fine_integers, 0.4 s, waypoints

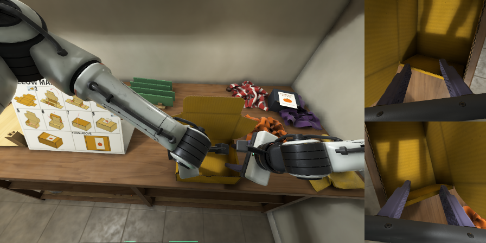R 384 -181 77, 46 15 -87, 83 -41 37, 62. L 395 4 80, 44 7 -89, -88 -17 -45, 62. Base. Head 0 49. Camera 147 0 535, 66 0 -75, 0 -100 0
38365,-18133,7666,24274,16179,7319,6239,39468,366,7998,-21244,17580,-4304,6151,0,0,0,12,8505

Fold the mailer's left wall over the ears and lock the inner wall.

38185,-18134,6843,24554,16270,7009,6145,39436,945,7486,-21331,17484,-4056,6192,-10,19,6,36,8494
